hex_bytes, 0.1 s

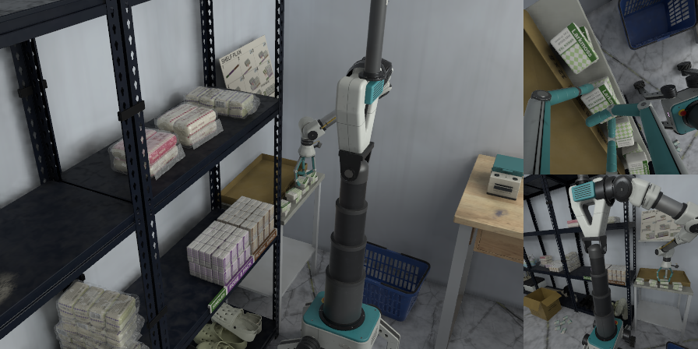R 211 1381 2401, 0 100 0, 14 0 -99, 68, tips 0 -42 200, -31 -18 157, -36 24 200. Base. Camera 2117, 0 49 87, 100 0 0

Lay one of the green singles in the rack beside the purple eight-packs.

8B787D7FB7FC8018AAB28800800800800800800800800800800800800
